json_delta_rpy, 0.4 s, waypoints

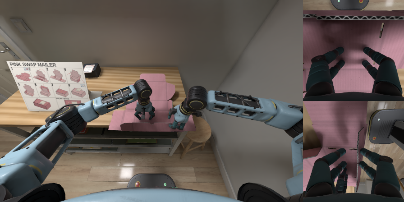R 391 -118 61, 9 22 -97, -100 2 -9, 31, tips 18 -25 131, 19 22 130, -19 22 131, -19 -26 131. L 458 37 18, 0 0 -100, 2 100 0, 44, tips 19 30 131, 19 -30 131, -19 -30 131, -19 30 131. Base. Head 0 50. Camera 128 -1 548, 64 0 -77, 0 -100 0

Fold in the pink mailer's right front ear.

{"right": {"position": {"x": 5.0, "y": -56.4, "z": -6.5}, "rotation": {"roll": -0.6, "pitch": 1.4, "yaw": 0.0}, "grip": 0.27, "thumb": {"thumb_x": 0.0, "thumb_y": 0.7, "thumb_z": -0.1}, "index": {"index_x": 0.0, "index_y": 0.0, "index_z": 1.0}, "middle": {"middle_x": 0.0, "middle_y": 1.9, "middle_z": 0.4}, "ring": {"ring_x": 0.0, "ring_y": 0.3, "ring_z": -0.1}}, "left": {"position": {"x": -2.4, "y": 0.6, "z": -11.8}, "rotation": {"roll": 0.3, "pitch": 0.1, "yaw": 0.0}, "grip": 0.41, "thumb": {"thumb_x": 0.7, "thumb_y": 0.5, "thumb_z": 0.4}, "index": {"index_x": 0.0, "index_y": -1.1, "index_z": 0.5}, "middle": {"middle_x": 0.0, "middle_y": -1.2, "middle_z": 0.8}, "ring": {"ring_x": 0.0, "ring_y": 0.6, "ring_z": 0.7}}, "base": {"forward": -0.1, "left": 0.0, "turn_left": 0.0}}
